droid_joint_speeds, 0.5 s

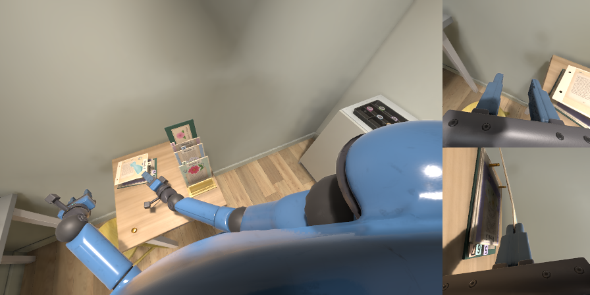R joints -48 13 57 48 23 37, 545 201 870, 85 52 -7, -2 15 99, 2. L joints 32 -9 116 10 -52 165, 499 442 939, 76 32 -56, 35 -94 -5, 42. Torso joints 706. Base. Camera 96 -25 1620, 52 -20 -83, -36 -93 0

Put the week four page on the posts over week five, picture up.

[0.00, 0.03, -0.09, -0.10, 0.04, 0.11, 1.00, 0.00, 0.00, 0.00, 0.00, 0.00, 0.00, 0.56, 0.000, 0.000, 0.000, 0.000]
